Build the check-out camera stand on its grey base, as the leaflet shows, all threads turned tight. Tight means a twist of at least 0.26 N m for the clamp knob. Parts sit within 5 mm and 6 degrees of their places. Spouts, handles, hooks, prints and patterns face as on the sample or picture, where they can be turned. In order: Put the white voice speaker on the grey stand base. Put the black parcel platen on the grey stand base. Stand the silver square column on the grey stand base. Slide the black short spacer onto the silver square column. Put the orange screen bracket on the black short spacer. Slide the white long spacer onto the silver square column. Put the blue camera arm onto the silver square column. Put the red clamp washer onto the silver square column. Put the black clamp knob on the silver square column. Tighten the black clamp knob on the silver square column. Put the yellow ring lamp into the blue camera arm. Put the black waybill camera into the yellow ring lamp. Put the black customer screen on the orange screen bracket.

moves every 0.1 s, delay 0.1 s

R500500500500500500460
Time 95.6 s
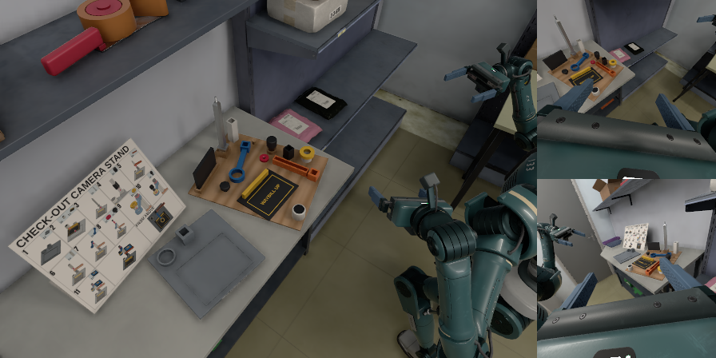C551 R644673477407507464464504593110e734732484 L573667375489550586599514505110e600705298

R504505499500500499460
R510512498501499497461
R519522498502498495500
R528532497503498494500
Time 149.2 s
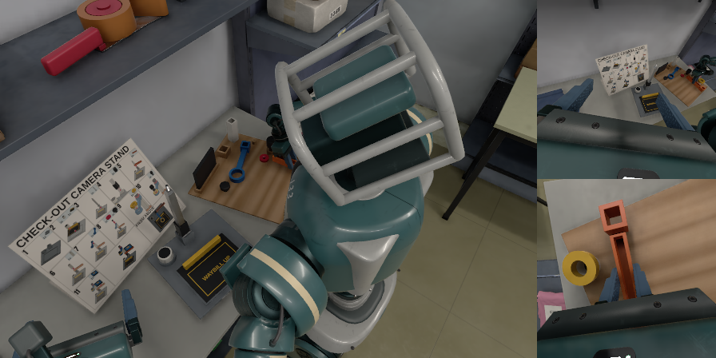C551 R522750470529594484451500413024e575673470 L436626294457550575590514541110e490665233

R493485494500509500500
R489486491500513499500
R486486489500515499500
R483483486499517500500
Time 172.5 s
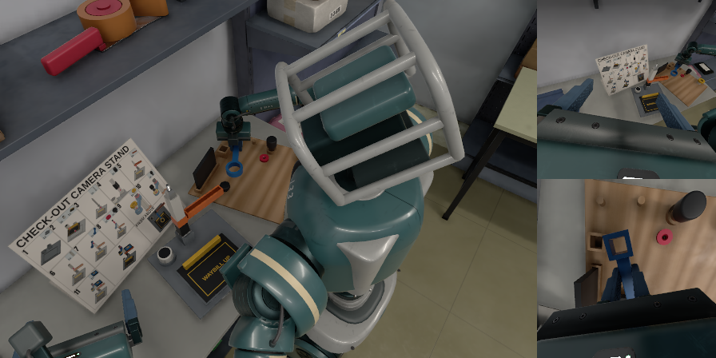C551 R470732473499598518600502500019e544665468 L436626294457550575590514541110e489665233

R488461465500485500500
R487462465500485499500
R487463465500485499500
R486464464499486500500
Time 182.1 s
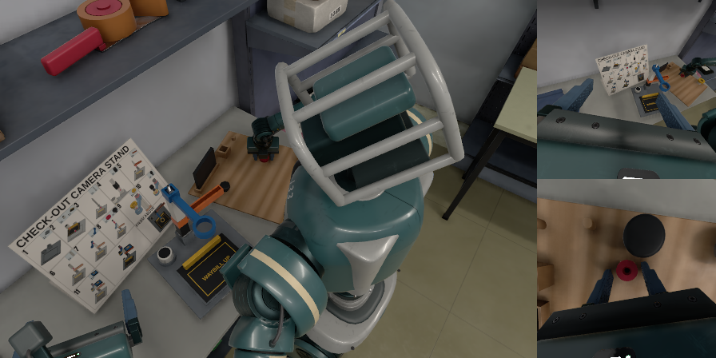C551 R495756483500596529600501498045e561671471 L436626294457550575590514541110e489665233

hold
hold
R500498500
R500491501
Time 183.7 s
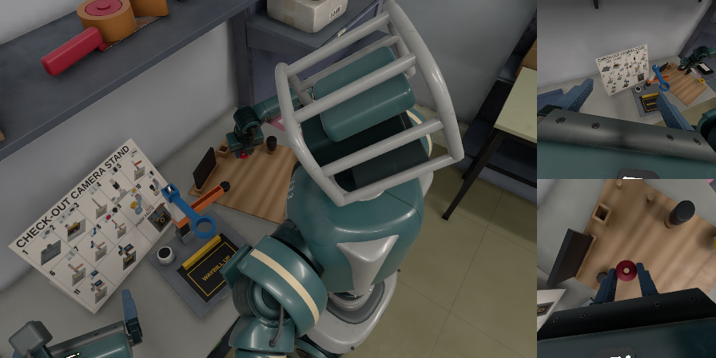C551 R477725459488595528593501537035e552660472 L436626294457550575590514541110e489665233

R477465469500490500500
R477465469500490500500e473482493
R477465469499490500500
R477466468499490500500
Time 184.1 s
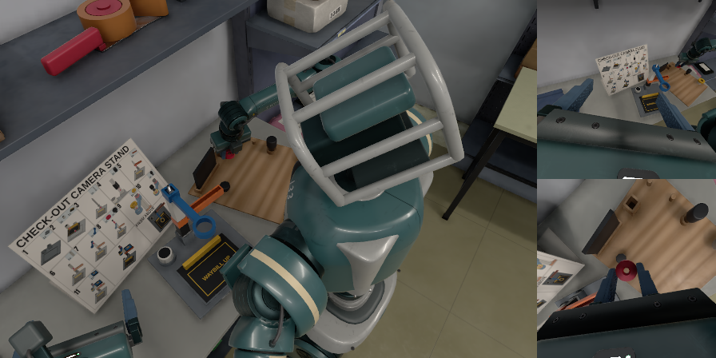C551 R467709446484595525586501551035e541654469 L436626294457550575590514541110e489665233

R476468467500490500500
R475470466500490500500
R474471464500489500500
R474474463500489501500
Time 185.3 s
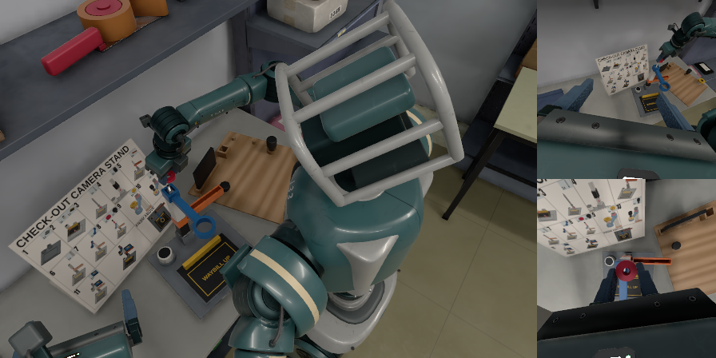C551 R434681399474596515552501585035e505639440 L436626294457550575590514541110e489665233

hold
R500500500500500500500
hold
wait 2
R501500501
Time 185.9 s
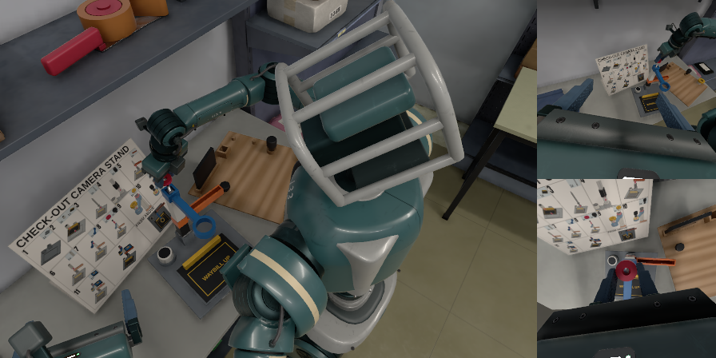C551 R433681398473595514550502586035e504639438 L436626294457550575590514541110e489665233

hold
hold
hold
R501502500
R502504499
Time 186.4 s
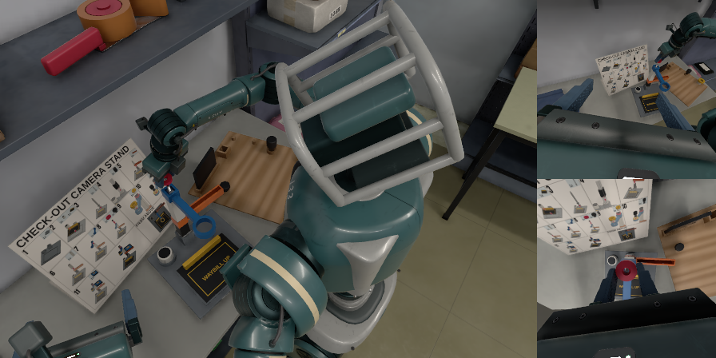C551 R433681398473595514550502586035e504639438 L436626294457550575590514541110e489665233

R502504498
R501503499501500500500
R500506499
R500510499
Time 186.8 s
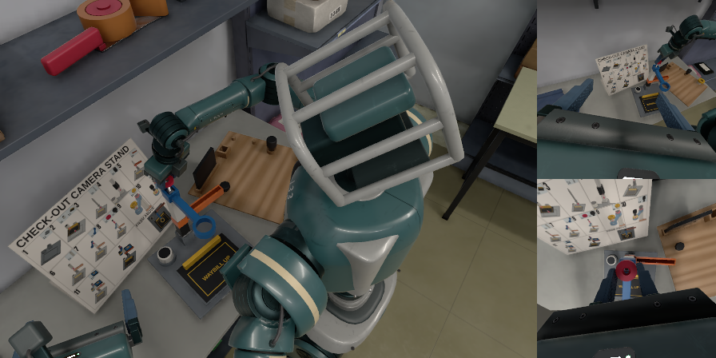C551 R434683398473595515550501586035e504640438 L436626294457550575590514541110e489665233

R500511500
R500509500
hold
R500501500
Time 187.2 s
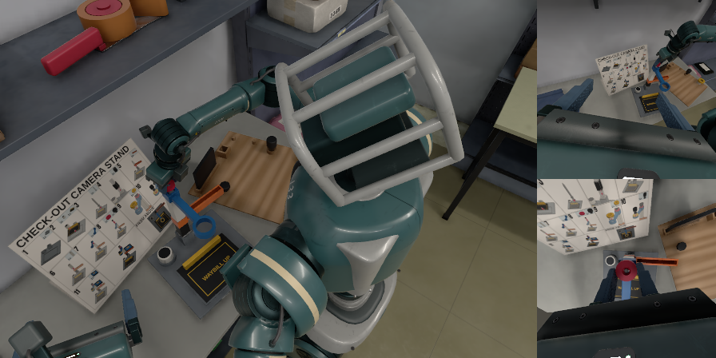C551 R434687398473595515550501586035e504642438 L436626294457550575590514541110e489665233

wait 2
R500504500
R500508500
R500509500
R500508500
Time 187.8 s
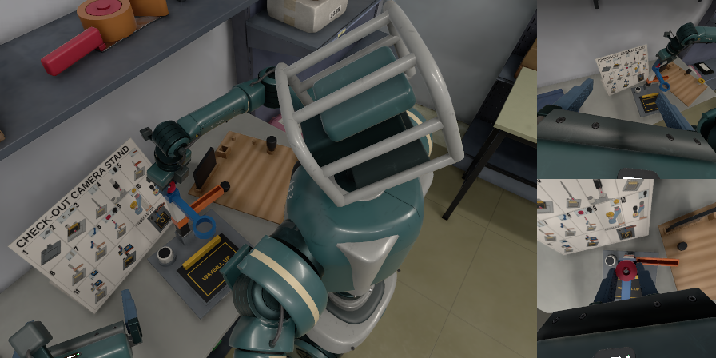C551 R434689398473595515550501586035e504643439 L436626294457550575590514541110e489665233

hold
R500502500500500500526
hold
hold
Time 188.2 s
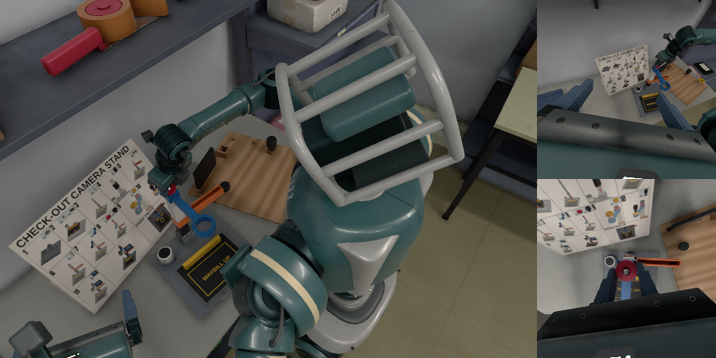C551 R434691398473595515550501586038e504644439 L436626294457550576590514541110e489665233

hold
hold
hold
R500498500
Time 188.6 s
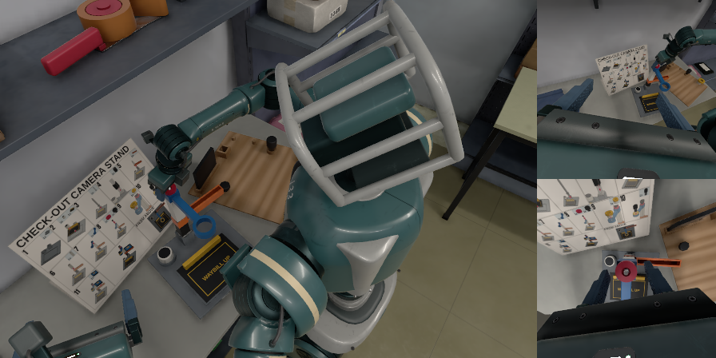C551 R434691398473595515550501586061e504644439 L436626294457550575590514541110e489665233

R502491499
R505483498
R508475498
R509473498
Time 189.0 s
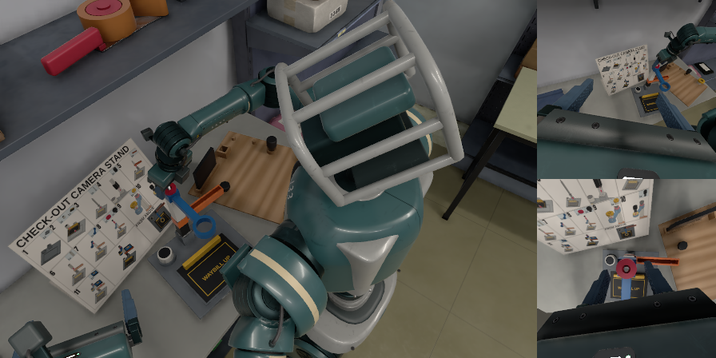C551 R435687397473595515550501586061e504642439 L436626294457550575590514541110e489665233

R508482503499502499500
R508494511499505498500
R511505525498508497500
R515513535497511496500
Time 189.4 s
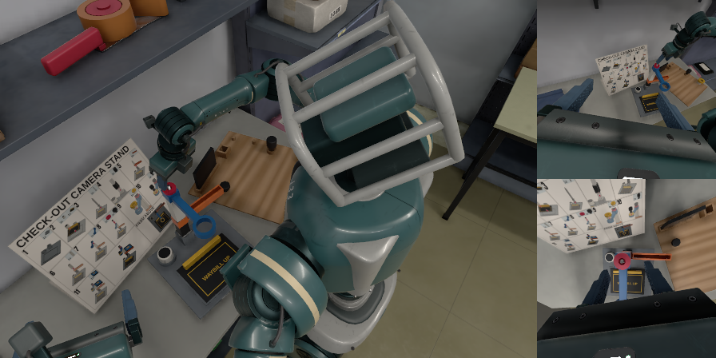C551 R439679399475596515553501585061e506638441 L436626294457550576590514541110e489665233

R518523540496513495500
R518529539496513495500
R517535537497512496500
R516538534497511496500
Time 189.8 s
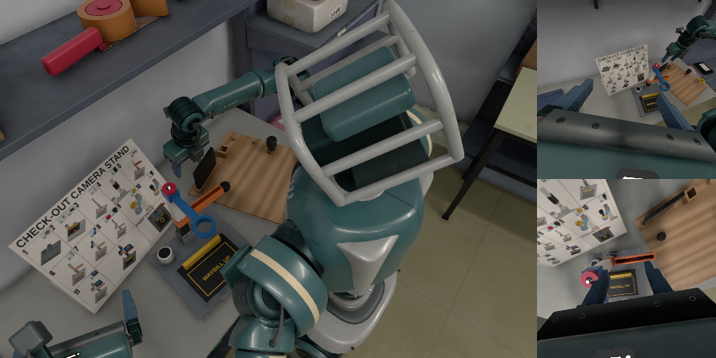C551 R447690417484598513569501572061e516646454 L436626294457550576590514541110e489665233

R514541532497510496500
R513542530497510497500
R513544528497510497500
R513545527496510497500
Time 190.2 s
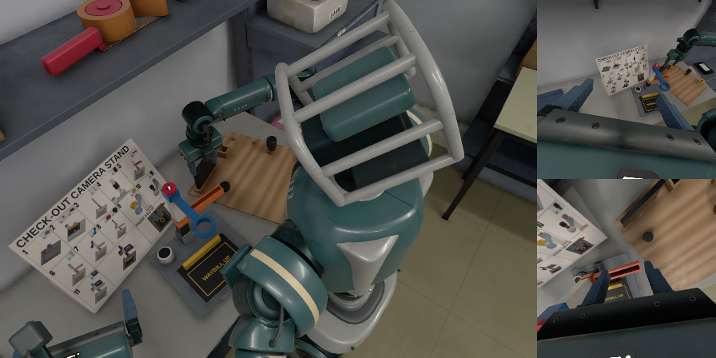C551 R453708430491599510580501560061e524655460 L436626294457550576590514541110e489665233

R512545525496510498500
R511545524496511498500
R510545522496511498500
R510543520496511498500
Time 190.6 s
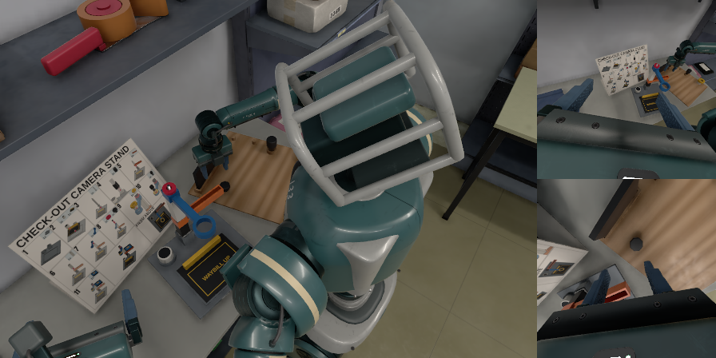C551 R458726440496600505587501549061e529663462 L436626294457550576590514541110e489665233

R507533514497509498500
R505523509498506499500
R502511504499503500500
hold
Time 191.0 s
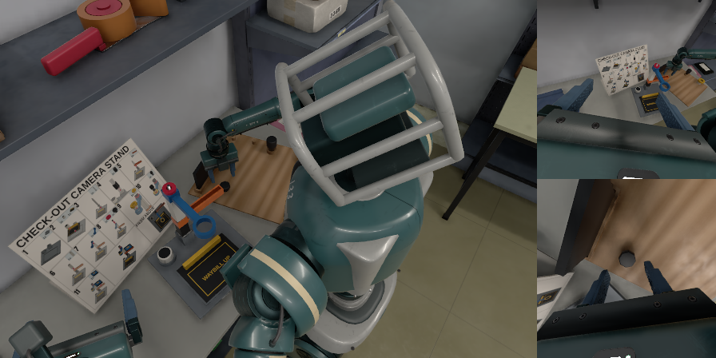C551 R461741447499600501593501536061e533670461 L436626294457550575590514541110e489665233

R500500500500500500500
hold
R500501500
R499508500
R499516500
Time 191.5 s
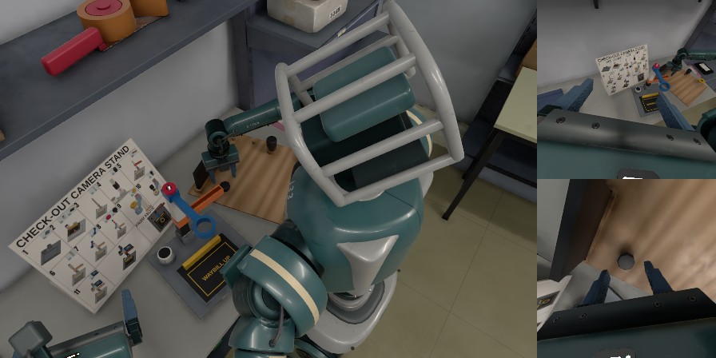C551 R461742447499600501593501536061e533670461 L436626294457550575590514541110e489665233

R500523500
R500527499
R500523499
R500515500
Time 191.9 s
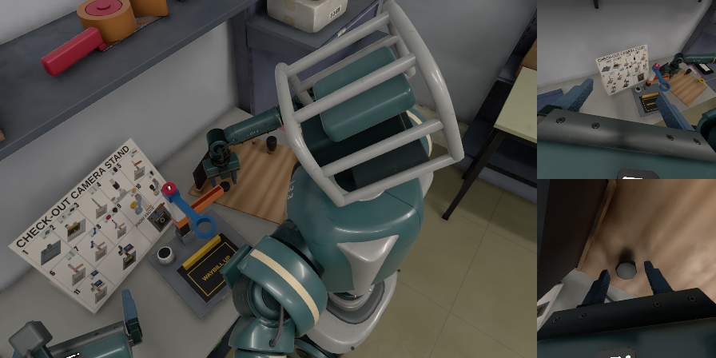C551 R461753447499600500593501536061e531676458 L436626294457550575590514541110e489665233

R500507500500500500500
hold
hold
R500500500500500500468
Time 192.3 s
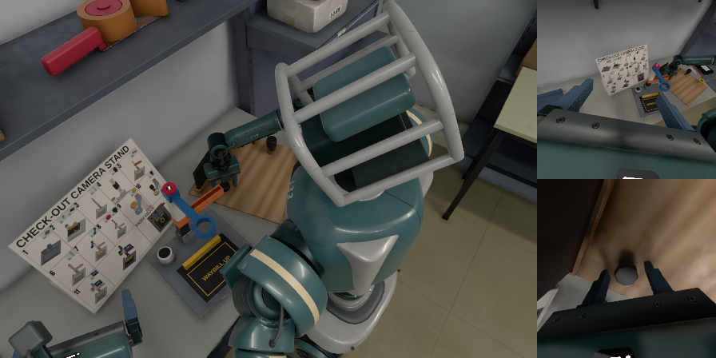C551 R461755447499600500593501536061e531677457 L436626294457550575590514541110e489665233

hold
hold
hold
hold
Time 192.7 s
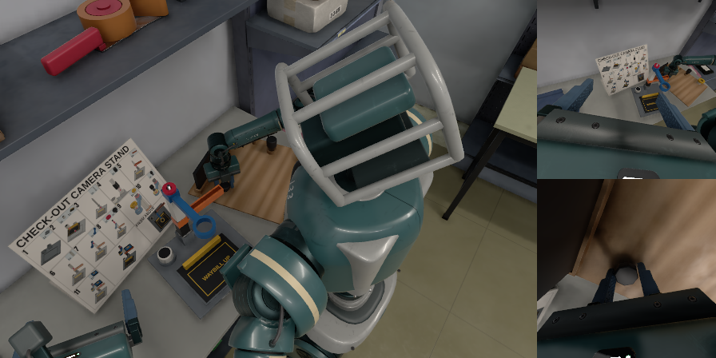C551 R461755447499600500593501536037e531677457 L436626294457550575590514541110e489665233

hold
R500498500
R499491500
R499481500500499500500
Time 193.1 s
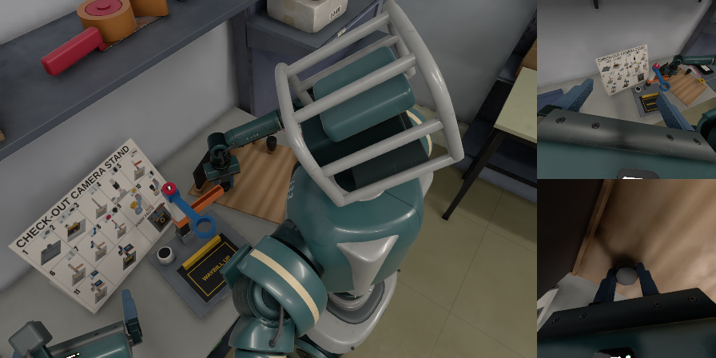C551 R461754447499600500593501536036e531677458 L436626294457550575590514541110e489665233

R498472496500497500500
R495465492500494500500
R492458487500490500500
R490454483500487500500e489476502
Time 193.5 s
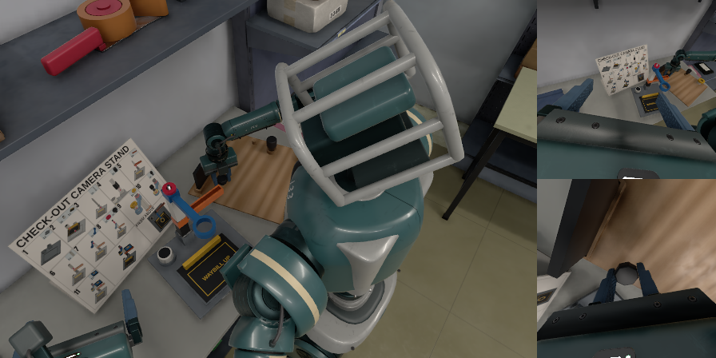C551 R459741445499600501591501542036e531672460 L436626294457550575590514541110e489665233

R490452480500486499500
R489452479500486499500
R488453478500485500500
R487453477500485500500
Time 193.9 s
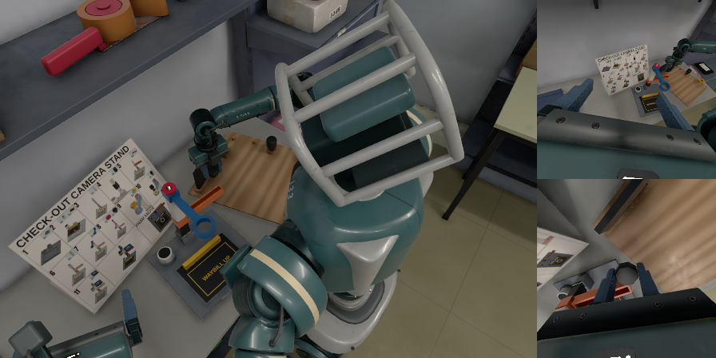C551 R454720436499600501580501560036e526661460 L436626294457550575590514541110e489665233

R487454476500485500500
R486455475500485500500
R485457472500485500500
R484460470500485500500
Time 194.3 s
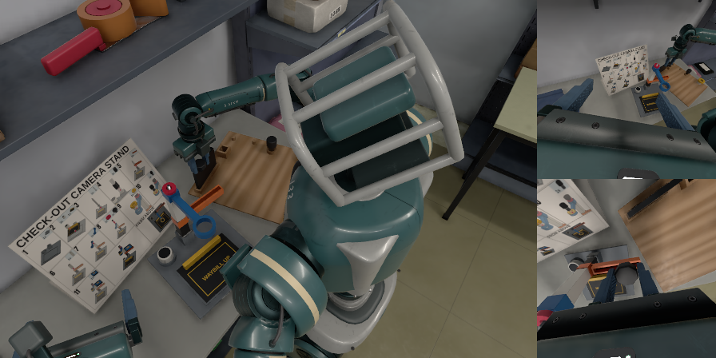C551 R449700425499600501564500577036e518652455 L436626294457550575590514541110e489665233

R482464467500485501500
R480467463500486501500
R479474460500489500500
R479480461500491500500
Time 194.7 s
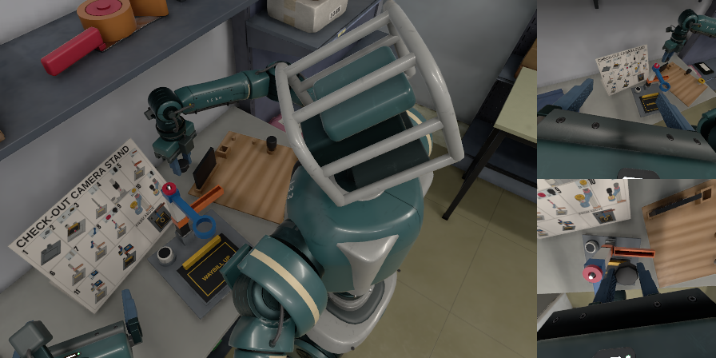C551 R440685410498600500546500589036e508643445 L436626294457550575590514541110e489665233

R484488469500494500500
R489493478
R494498489499499501500
hold
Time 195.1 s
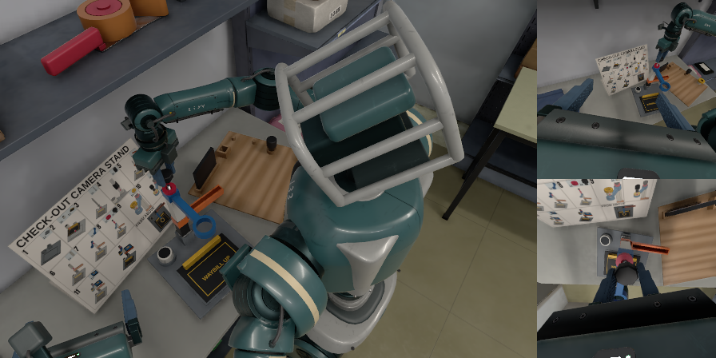C551 R434680398498600500539500592036e500638432 L436626294457550575590514541110e489665233

R500500501
hold
R500500500
R501502500
R501504500
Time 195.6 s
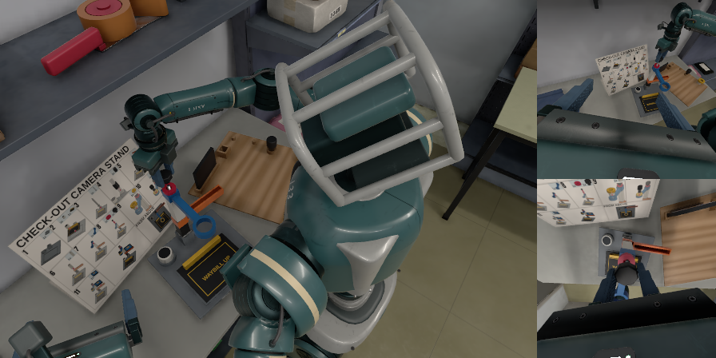C551 R434680398498600500539501592036e500638431 L436626294457550575590514541110e489665233

R500509501
R500512501
R500510500
R500507500
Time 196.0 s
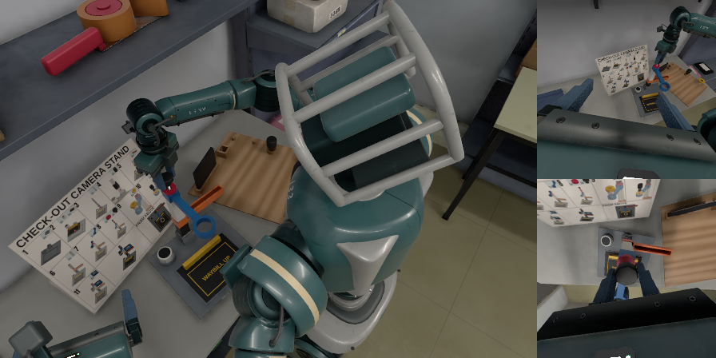C551 R434683398498600500539501592036e500640432 L436626294457550575590514541110e489665233

R500506500
R500505500
R500503500
hold
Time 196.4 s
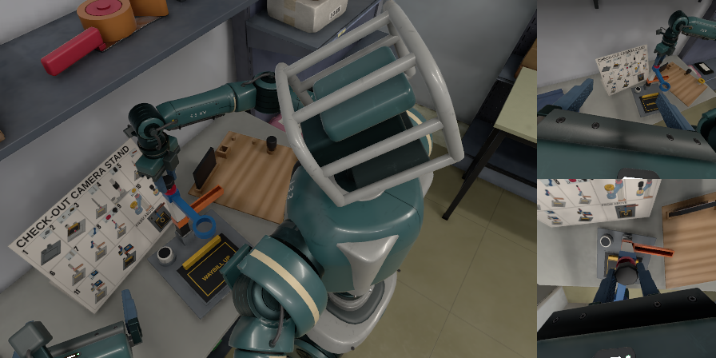C551 R434686398497600500539501592036e500642432 L436626294457550576590514541110e489665233

hold
R500503500500523500500
R500503500500545500500
R500503500499553500500
R500503501499554500500
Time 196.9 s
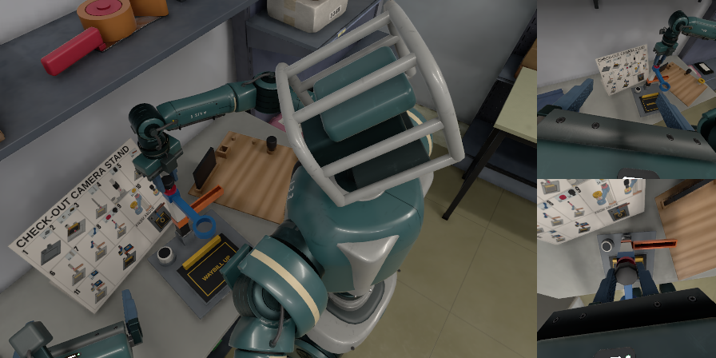C551 R434686398497600500566502575036e500641432 L436626294457550576590514541110e489665233

R500503501499555499500
R500503500499555499500
R500503500499555500500
R500503500499552500500
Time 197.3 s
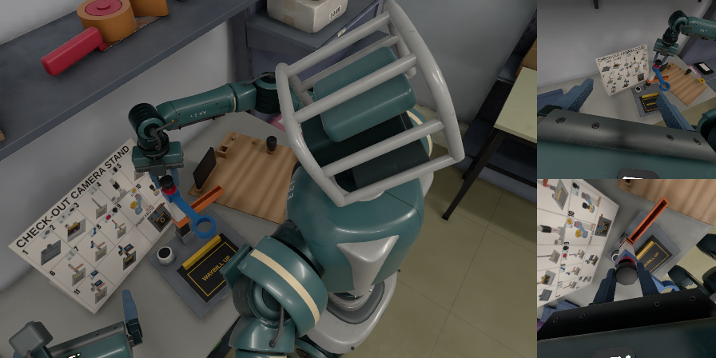C551 R434686398498600500600503504036e500642432 L436626294457550576590514541110e489665233

R500503500499539500500
R500502500500524500500
R500502500500512500500
hold
